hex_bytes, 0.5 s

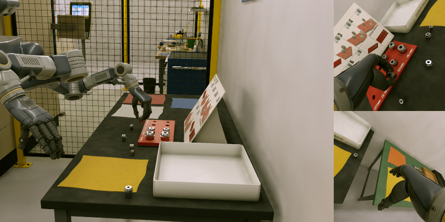R -315 340 828, 0 100 0, 94 0 -34, 96, tips 15 -12 123, 21 106 124, 4 106 125, -13 107 122, -28 104 102. L -108 467 1549, -1 100 0, -86 -1 51, 17, tips 15 -28 124, 24 -61 125, 6 -60 125, -10 -43 56, -22 -42 51. Base. Camera 554, 1 27 96, 100 -2 0

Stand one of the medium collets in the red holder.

8008008008008008000008008008008008008008008008008008008008008008005D265B91780080E7DAFAC800800800800800800800800800800800800800800800800800800
